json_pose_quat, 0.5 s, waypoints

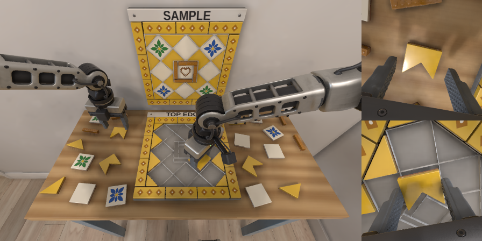R 355 -70 49, 0 0 -100, -70 72 0, 54. L 494 231 48, 0 0 -100, -9 -100 0, 68. Base. Head -1 49. Camera 118 -2 502, 66 -1 -75, -2 -100 0
{"right": {"position": [0.355, -0.070, 0.049], "rotation": [0.001, 0.376, -0.927, -0.001], "gripper": 0.054}, "left": {"position": [0.494, 0.231, 0.048], "rotation": [0.000, 0.999, -0.045, 0.001], "gripper": 0.068}, "base": [0.000, 0.000, 0.000], "head": [-0.022, 0.854]}

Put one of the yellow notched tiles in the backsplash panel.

{"right": {"position": [0.355, -0.069, 0.040], "rotation": [0.001, 0.371, -0.929, -0.002], "gripper": 0.044}, "left": {"position": [0.494, 0.230, 0.033], "rotation": [0.000, 0.999, -0.050, 0.001]}, "head": [-0.022, 0.852]}
